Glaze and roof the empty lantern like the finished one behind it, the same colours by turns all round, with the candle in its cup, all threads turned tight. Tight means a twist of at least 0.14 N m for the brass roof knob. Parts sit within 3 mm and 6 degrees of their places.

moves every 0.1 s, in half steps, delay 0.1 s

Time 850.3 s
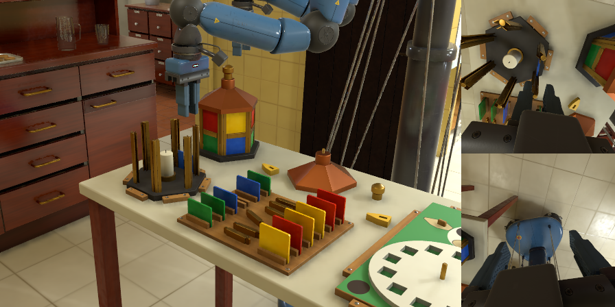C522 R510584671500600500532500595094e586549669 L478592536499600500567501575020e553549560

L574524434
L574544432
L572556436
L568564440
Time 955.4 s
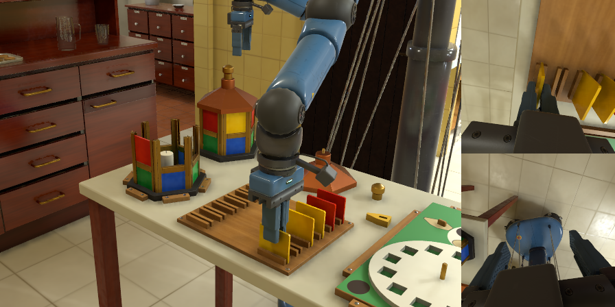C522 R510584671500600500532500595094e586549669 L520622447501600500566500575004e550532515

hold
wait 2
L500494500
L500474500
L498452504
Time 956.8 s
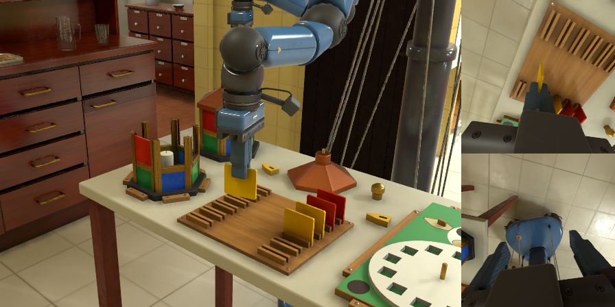C522 R510584671500600500532500595094e586549669 L502599470501600500538500592003e549543535

L448478567502462500500
L448478565502462502500
L448478567500462502500
L446476568500462500500
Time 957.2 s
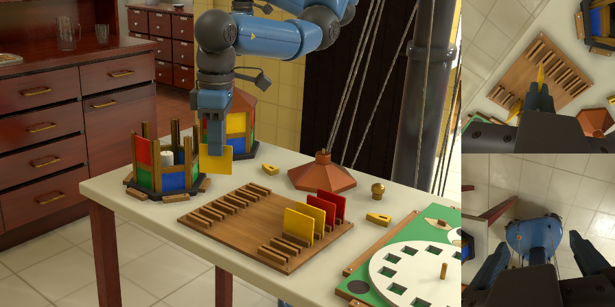C522 R510584671500600500532500595094e586549669 L491594485500600500510500599003e547544541

L444474570500464500500
L442474574502464500500
L440476576502466500500
L440478572500470500500
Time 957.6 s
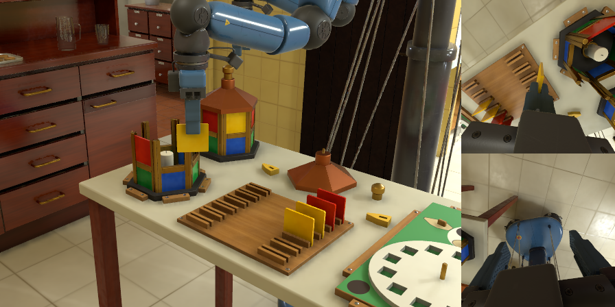C522 R510584671500600500532500595094e586549669 L478589501501600500483500598003e542544546

L454484559500478500500
L469492539502486502500
L485496520
hold
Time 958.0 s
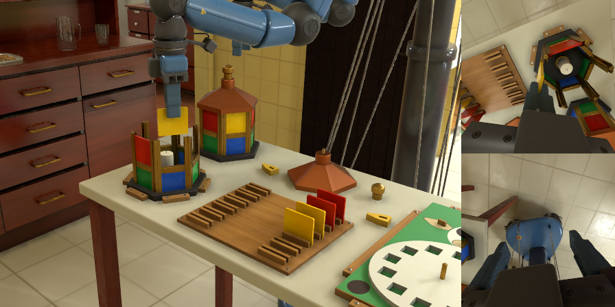C522 R510584671500600500532500595094e586549669 L469586512501600500469500595003e539543548

L502500500500500500500
hold
L500500500
L500508500
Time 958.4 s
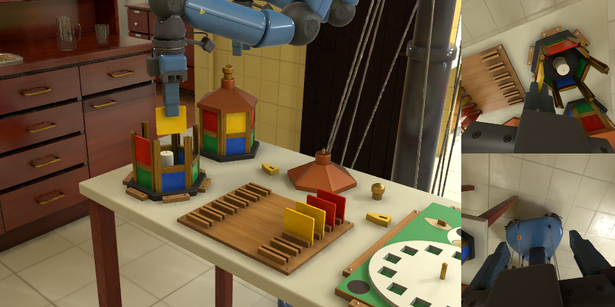C522 R510584671500600500532500595094e586549669 L469586512500600500468500595003e538543548

L500516500
L502520500
L502520500
L500532500498502500500
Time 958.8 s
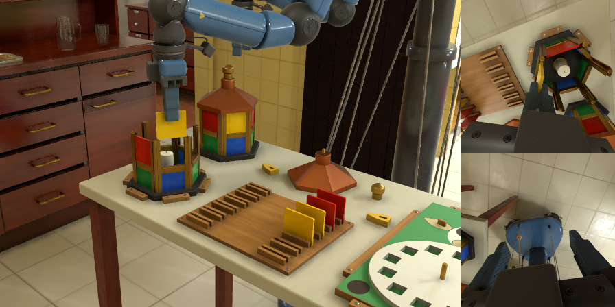C522 R510584671500600500532500595094e586549669 L469590512500600500469500595003e539543549

L500546500
L500556500500500500500
L502558498
L502544500
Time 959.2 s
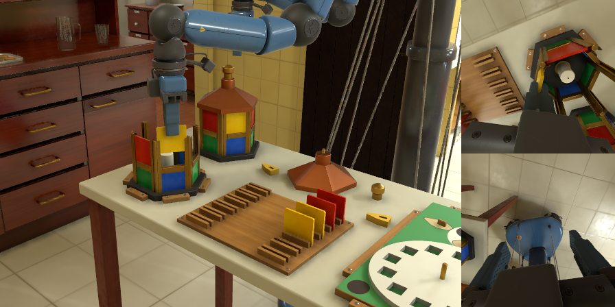C522 R510584671500600500532500595094e586549669 L469600512501600500469500595003e540544549

L502526500
L500512500
hold
hold
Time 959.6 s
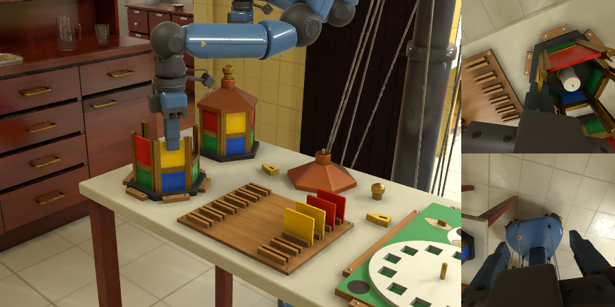C522 R510584671500600500532500595094e586549669 L469606512500600500469500595003e540544549

hold
L500502498500500500517
hold
hold
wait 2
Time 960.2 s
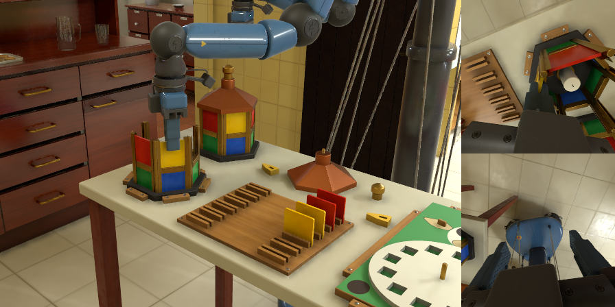C522 R510584671500600500532500595094e586549669 L469606512500600500469500595011e540544549

L500498500
L502494502
L502474502
L502454500
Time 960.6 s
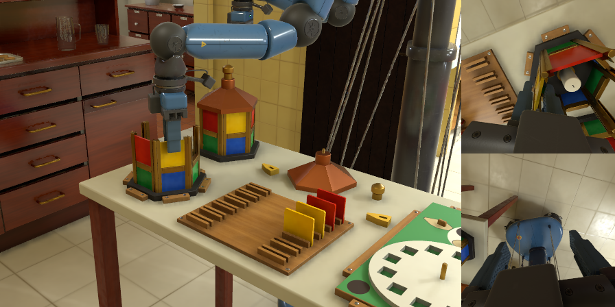C522 R510584671500600500532500595094e586549669 L469605512500600500469500595020e540544549

L514438492500504500500
L535436483500508500500
L563464470500518500500
L585498458500528500500
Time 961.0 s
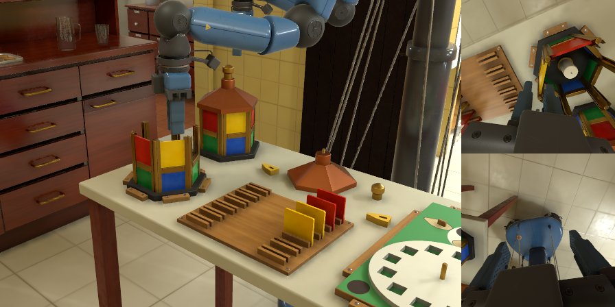C522 R510584671500600500532500595094e586549669 L474592510500600500474500596020e545545549

L593518455500532498500
L591524457500536498500
L585524460500538500500
L579522462500536500500
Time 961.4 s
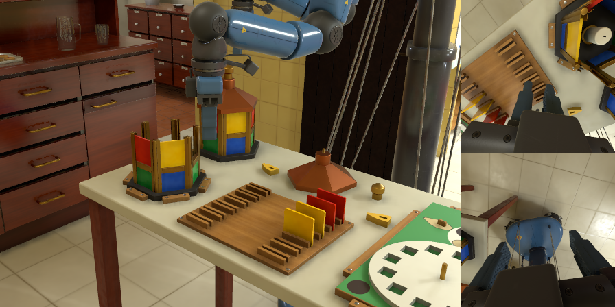C522 R510584671500600500532500595094e586549669 L494596500500600500499500600020e556549551

L577522464498536498500
L575522464498538498500
L575522464500538500500
L577522462500536500500
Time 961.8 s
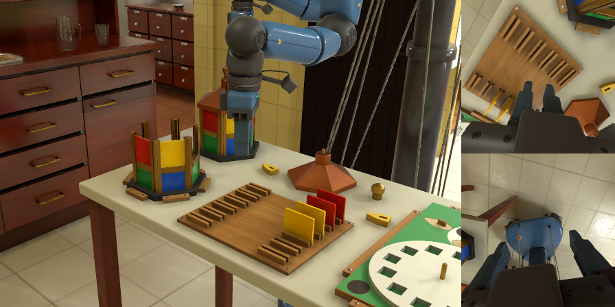C522 R510584671500600500532500595094e586549669 L509600493500600500523500597020e561550553

L581522462500536498500
L583524460500536498500
L587528458498536500500
L589532459498534500500
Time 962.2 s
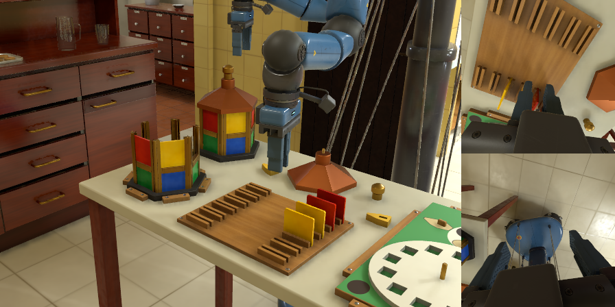C522 R510584671500600500532500595094e586549669 L529606483500600501552500586020e567551554

L579546462500526498500
L563558468500518498500
L537556481498510500500
L514544492
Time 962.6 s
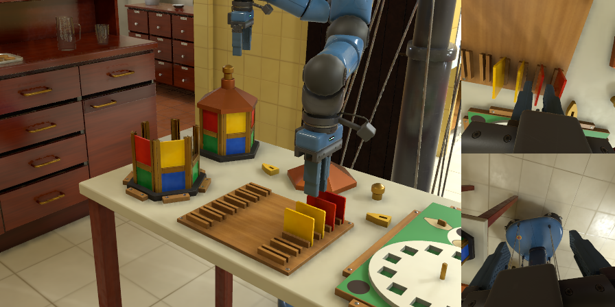C522 R510584671500600500532500595094e586549669 L545617476500600501566499575020e568550551

L502522498
L500506500
hold
hold
